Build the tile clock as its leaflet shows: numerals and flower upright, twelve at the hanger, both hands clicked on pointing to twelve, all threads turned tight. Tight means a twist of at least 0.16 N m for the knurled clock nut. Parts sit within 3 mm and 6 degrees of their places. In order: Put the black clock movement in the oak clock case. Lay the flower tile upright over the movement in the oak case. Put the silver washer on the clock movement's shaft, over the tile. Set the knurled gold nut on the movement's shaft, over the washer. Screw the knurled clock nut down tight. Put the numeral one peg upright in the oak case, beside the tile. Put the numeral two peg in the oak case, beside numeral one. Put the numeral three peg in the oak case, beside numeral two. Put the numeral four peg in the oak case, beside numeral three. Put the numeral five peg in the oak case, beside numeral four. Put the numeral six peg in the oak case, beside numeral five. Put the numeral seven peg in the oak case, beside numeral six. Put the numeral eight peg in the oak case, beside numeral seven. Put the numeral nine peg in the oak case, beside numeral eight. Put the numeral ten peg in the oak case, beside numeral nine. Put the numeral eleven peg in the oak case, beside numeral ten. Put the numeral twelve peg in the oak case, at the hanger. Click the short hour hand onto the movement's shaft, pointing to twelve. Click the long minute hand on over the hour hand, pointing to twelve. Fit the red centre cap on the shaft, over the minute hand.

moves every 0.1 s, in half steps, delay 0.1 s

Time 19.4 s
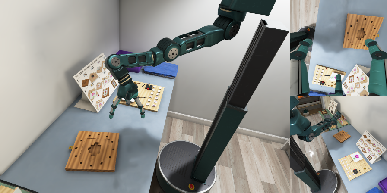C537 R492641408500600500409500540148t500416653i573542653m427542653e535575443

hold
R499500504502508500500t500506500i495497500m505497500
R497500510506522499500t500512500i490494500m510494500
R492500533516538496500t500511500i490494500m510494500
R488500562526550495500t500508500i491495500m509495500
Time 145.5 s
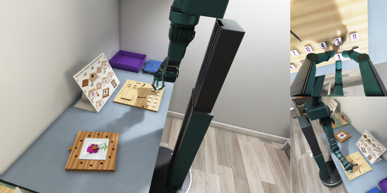C537 R540698546502600506587496549021t500480652i516509652m485509652e550637485

R383486436498494502500
R379496434490486503500
R381500434488484501500
R384500430492488501500
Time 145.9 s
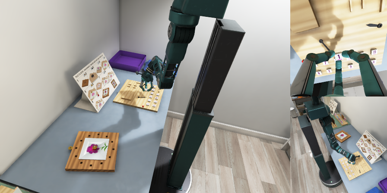C537 R515696531501600501583498556021t500480652i516509652m485509652e543640476

R386500423496492502500i491494495m510493495
R387498417498494502500i491494495m510493495
R389500415498496502500i491494495m509493495
R392500413498496502500i491494496m509493496
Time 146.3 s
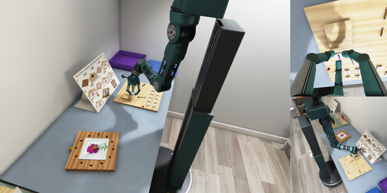C537 R490696514502600500580499560021t500480652i516509652m485509652e539641469

R396500410498494502500i491494496m509493496
R400500406500494504500i491494496m509493495
R403500401500494504500i491493495m510493495
R409500396498494502500i491493495m509493495
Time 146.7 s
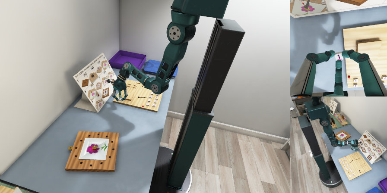C537 R468696494501600501577499563021t500480652i516509652m485509652e534641465

R410498394498494502500i491493495m509493495
R414498392498494502500i491493495m509493495
R419500387498494502500i491493495m509493495
R427500384498494502500i491493495m509493495
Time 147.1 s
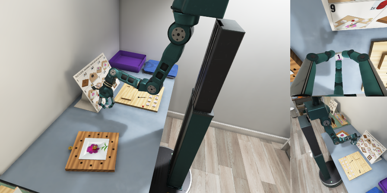C537 R449696470501600500574499567021t500480652i516509652m485509652e525639462

R433498379498494502500i492493496m509492495
R440498374498496502500i492493496m509492495
R446500372498494502500i492493496m509492495
R452500371498494502500i491493495m509492495
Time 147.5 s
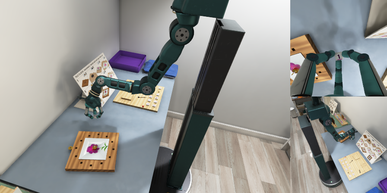C537 R436696443501600500571499570021t500480652i516509652m485509652e514636455

R458500370500494500500i491493495m509492495
R466506375500494500500i492493495m509492495
R474512386498496502500i492493495m509492495
R486520419498496502500i492493496m509492495
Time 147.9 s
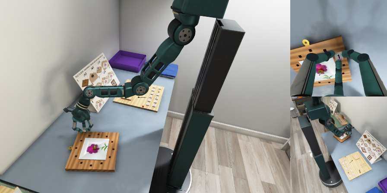C537 R428698417501600500568499573021t500480652i516509652m485509652e503629444

R492526455i492493496m509492495
R498518482i492493496m509492495
R500506496i492493496m509492495
Ri492492496m509492495
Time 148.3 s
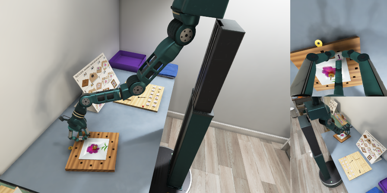C537 R427701411501600500568500574021t500480652i516509652m485509652e500627441

Ri492492495m509492495
Ri492492495m509492495
R500502500i492492495m508492495
R500506500500500502500i492493496m508492495
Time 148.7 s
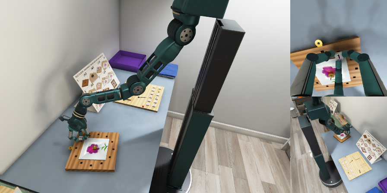C537 R427701410500600500568500574021t500480652i516509652m485509652e501627441

R500510500i492493496m508492495
R502514500i492493496m508492495
Ri492492496m508492496
R500504500i492492496m508492496
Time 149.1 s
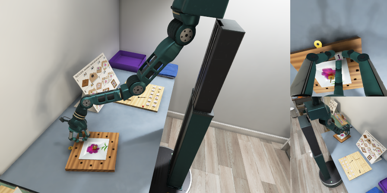C537 R427704410500600500568500574021t500480652i516509652m485509652e500627441

Ri492492496m508492496
Ri492492495m508492495
R500500500i492492495m508492495
R500504500i492492495m508492495
R500506500i493492495m508492495
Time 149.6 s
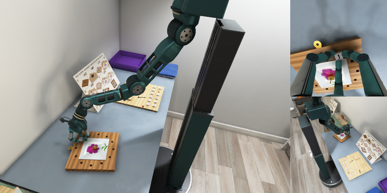C537 R427704410500600500568500574021t500480652i516509652m485509652e500626441

Ri493492495m508492495
R500502500i493492496m508492496
Ri493492496m508492496
Ri493492496m508492496
